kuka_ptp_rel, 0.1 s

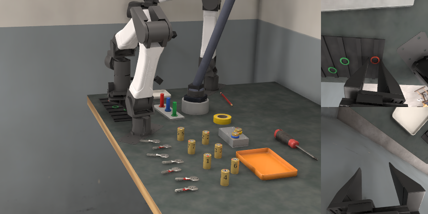R joints 12 -2 104 71 90 14, 301 -236 976, 10 3 -99, 3 100 3, 75. L joints 35 -23 146 57 90 72, 151 184 869, 0 0 -100, -60 80 0, 28. Camera -741 1737 1481, 43 -85 -31, -89 -46 2

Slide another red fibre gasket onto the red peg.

L: PTP_REL {A1 0.05, A2 0.07, A3 0.08, A4 -0.09, A5 0.00, A6 0.00}
L: GRIP(25.4)
